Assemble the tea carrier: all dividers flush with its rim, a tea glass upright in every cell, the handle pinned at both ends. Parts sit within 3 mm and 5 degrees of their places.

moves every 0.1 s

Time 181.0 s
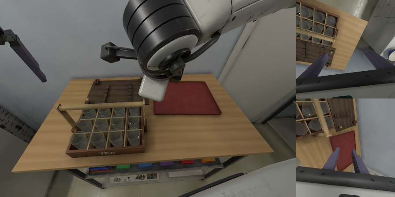C545 R514558327510576564528436571044e577492307 L411550314484597519415496448128e383507241 E483546

R495512512496492495500 L502519519503496502460
R493518518494490492500 L504529529504495502460
R492520520492487491500 L504535535505495503460
R491521521492486491500 L504537538505494503460
R492522521492486491500 L505537538506494503460
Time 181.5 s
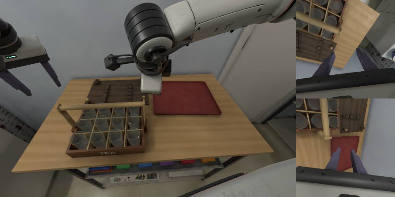C545 R510568338509582556502444583036e578499311 L413567331477594524421496439065e387513251 E483546

R492522521492486491500 L505537538506494504460
R492521521493486492500 L504538538506494504500
R492521521493486492500 L504538538506494503500
R492521521492486491500 L504537538507494503500
R492521521492486491500 L504537538507494504500
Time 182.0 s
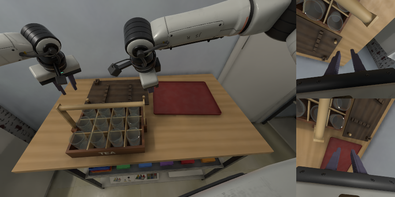C545 R506580349511589545471459587036e574506315 L416587352467589531429498430036e397522265 E483546

R492521521493486491500 L504538537506494504500
R493520521493486491500 L504537533505494503500
R492520521492486491500 L503535528505495502500
R492521521492486491500 L502529517
R493521521493486492500 L501522507502499501500
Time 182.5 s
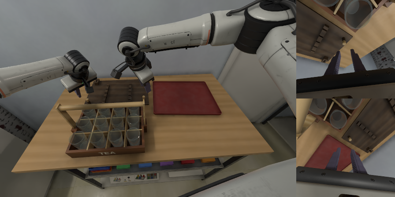C545 R502592361516593534444480580036e563514318 L417606365461586534435500424036e411533276 E483546

R493520521493486492500 L499512502
R493520521493487491500
R493522520493487492500 L500500500
R494524517494489493500
R497523511497493495500
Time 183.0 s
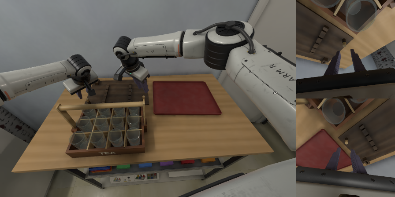C545 R499603371522594526427498568036e549524319 L417608366460585534435500424036e412535276 E483546

R498520505500496498500
R499512501
hold
hold
hold
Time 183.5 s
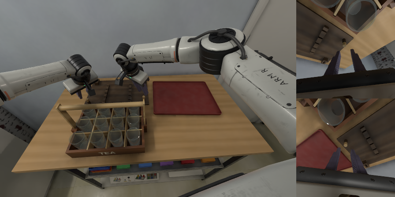C545 R498608372523593527424500565036e547527319 L417608366461585534435500424036e412535276 E483546

R502507501 L499507501
R503514500 L499515502
R502517500499500500500 L500518502
R501516500 L500517501500501500500
R500515500 L500515500
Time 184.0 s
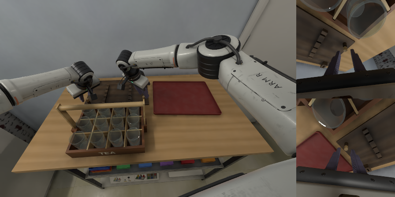C545 R499615372523594526424500565036e547531319 L417614366461585534435500424036e413538277 E483546

R500512500 L500512500
R500506500 L500507500
hold
hold
R500500500500500500472 L500500500500500500472
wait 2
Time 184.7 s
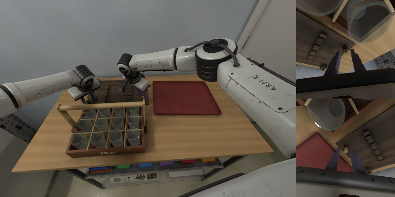C545 R499618372523594526424500565036e546533319 L417618366461585534434500425035e414540277 E483546

hold
hold
hold
R500499500 L501498500
R500491500 L501490500
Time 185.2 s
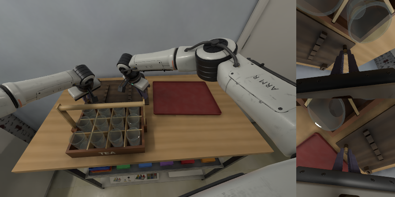C545 R499618372523594526424500565013e546533319 L417617366461585534434500425014e414540277 E483546

R500481499 L500481500
R501474498499501501500 L499474499500499499500
R503473497498502503500 L497474497499499497500
R507484493495505507500 L493484491498498491500
R511497488492507511500 L490497486497496486500
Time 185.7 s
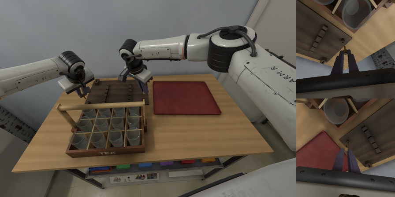C545 R501607369517596521428498569013e552526320 L415606364468589532437505423014e409534275 E483546

R512504486491508513500 L489504484496495483500
R512505486491508514500e539501501 L489506483496495483500
R512504486491508514500 L488505483497496483500
R512503486490508513500 L489504483497496483500
R512504486490508513500 L489504484496495483500
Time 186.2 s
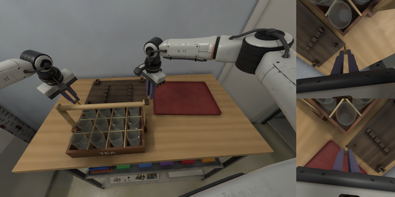C545 R508609362493600503441494580013e573528320 L409609355496597524447519417014e397537266 E483546

R512504486491508514500 L489503484496495483500
R512503486491508514500 L490503483497496483500
R511502486490508513500 L491503483497496483500
R510502486491508513500 L493504483496496483500
R509503486491508513500 L495504483496495484500
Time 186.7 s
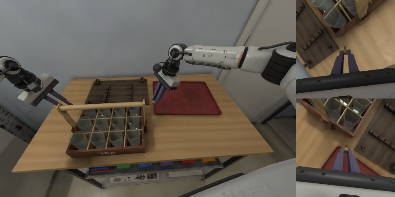C545 R513610355470595491454494589013e592534315 L405611346523596519461527412014e390541259 E483546

R507504485491507513500 L497504482497495484500
R505503484491507514500 L498504481497496483500
R504503483491508514500 L500505481496496483500
R502504483490508514500 L503505481496496483500
R501504482490508513500 L503504480497495483500
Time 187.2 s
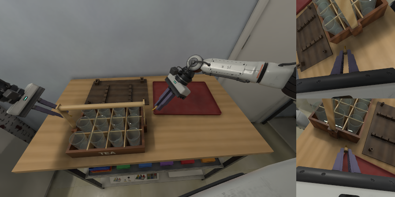C545 R516613345443580481470501595013e606542307 L404613335552584516480531407014e386548252 E483546

R500504481491508513500 L503504480497495483500
R499503481491508514500 L503504480496496483500
R500504482491508514500 L504504481496496484500
R500504483491508513500 L504504481497496484500
R500503482491507513500 L503504480497496483500
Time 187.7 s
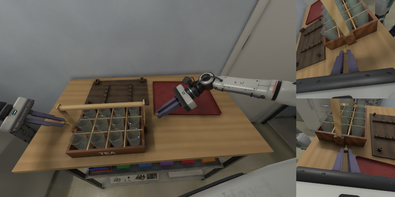C545 R516614335422559480484512598013e616548298 L406615324575564517497529404014e384555246 E483546

R500503482491507514500 L503504481497496483500
R500504483491508514500 L504505484497496485500
R500504483491508513500 L508508490498497491500
R499504485492507512500 L512510496499499496500
R494507490495504508500 L509507499
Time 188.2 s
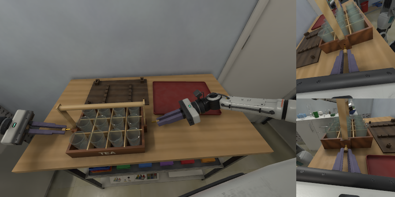C545 R516617326408536484493524597013e622555289 L410619319585550519507525403014e384562242 E483546

R490510495498502503500
R491507498e495503505
hold
hold
hold
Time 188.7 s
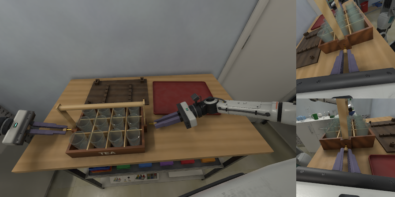C545 R513619325407535485494525597013e621557290 L410619319584550519507525403014e384562241 E483546

R496502500 L504501501
R491502499 L509501502
R490502499 L511501502
R491501499 L509500501
R494500499 L506500501
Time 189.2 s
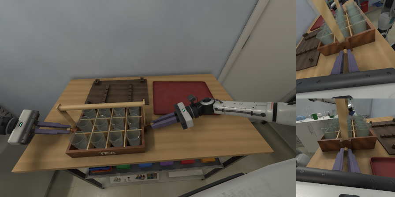C545 R509620325407534485494525597014e619558291 L414619319584550519507525403014e384563240 E483546

hold
hold
hold
R496500500 L504500500
R492500500 L508500501
R490500499 L510500501
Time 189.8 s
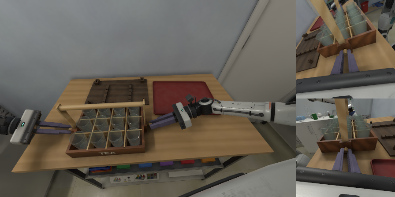C545 R507620325407535485493525597013e618559292 L417620320584550519507525403014e384563239 E483546

R491500499 L509500500e497497497
R494500499 L505500500
R498500500 L503500500
hold
hold
R498500500500500500520 L503500500500500499520
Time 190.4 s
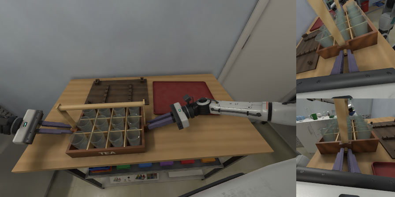C545 R504619325407535485493525597013e617559293 L418620320584551519507525403014e383562238 E483546

hold
hold
hold
hold
hold
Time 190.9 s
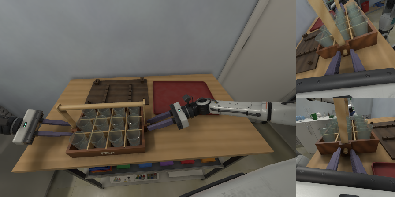C545 R504619325407535485493525597033e617559293 L418620320584550519508525403034e383562238 E483546

R506500500 L497500500
R516500501 L487500499
R524496503 L477495498
R527488505 L473488495
R523478507 L477479493
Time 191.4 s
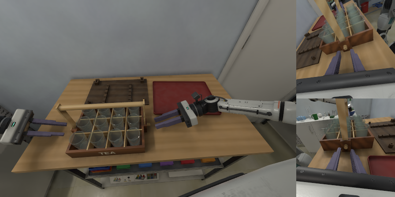C545 R514616326407535485494525597033e621556290 L409616318585550519508525403034e383561240 E483546

R515470509 L485470491
R508470508 L491470491
R505476507 L494476494
R503486504 L497486497
R501494502 L499494499
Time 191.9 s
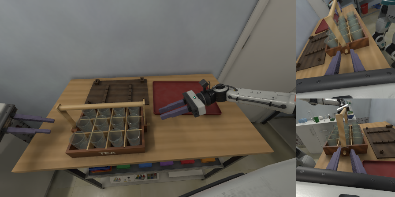C545 R518604330408535485493525597033e625550288 L405604315584550519508525403034e379555235 E483546

hold
R500500500
L501500500
hold
hold
hold
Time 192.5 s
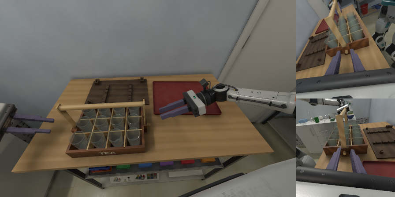C545 R518604330407535485493525597033e625550288 L405604315585550519507525403034e379555235 E483546

hold
hold
hold
hold
hold
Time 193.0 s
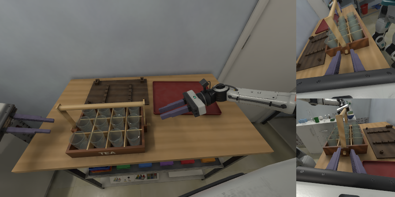C545 R518604330407535485493525597033e625550288 L405604315585550519508525403034e379555235 E483546

done
